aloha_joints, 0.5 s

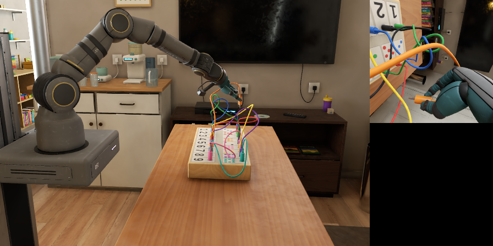R joints -47 40 -18 82 88 16 -146, 582 376 216, 74 -1 -67, 1 100 -1, 1, tips 11 29 104, 14 47 106, 6 38 53. Torso joints 577. Base. Camera 513 -904 465, -10 96 -26, 99 10 0
[-0.822, 0.701, -0.308, 1.423, 1.535, 0.273, -2.550, 0.02, 0.011, 0.029, 0.104, 0.014, 0.047, 0.106, 0.006, 0.038, 0.053, 0.577, 0.000, 0.000, 0.000]

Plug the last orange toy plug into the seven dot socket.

[-0.854, 0.900, -0.369, 1.374, 2.043, 0.330, -2.984, 0.00, 0.015, 0.046, 0.098, 0.017, 0.028, 0.098, 0.006, 0.038, 0.052, 0.577, 0.000, 0.000, 0.000]
